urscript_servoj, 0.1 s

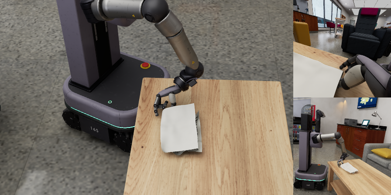R joints 111 4 13 93 -62 -78 -139, 420 -270 442, 23 -64 -74, -90 -42 8, 21, tips 15 16 105, 13 63 106, 5 36 62, -8 34 55. Torso joints 366. Camera 1108 -1379 1699, -42 61 -67, 85 53 -5
servoj([1.9452, 0.0705, 0.2227, 1.6226, -1.0759, -1.3615, -2.4221])
rq_move(189)
set_thumb([0.015, 0.016, 0.105])
set_index([0.013, 0.063, 0.106])
set_middle([0.005, 0.036, 0.062])
set_ring([-0.008, 0.034, 0.055])
set_torso([0.366])

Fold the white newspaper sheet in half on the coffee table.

servoj([1.9376, 0.0714, 0.2208, 1.6154, -1.0752, -1.3622, -2.4268])
rq_move(186)
set_thumb([0.009, 0.015, 0.105])
set_ring([-0.008, 0.034, 0.056])
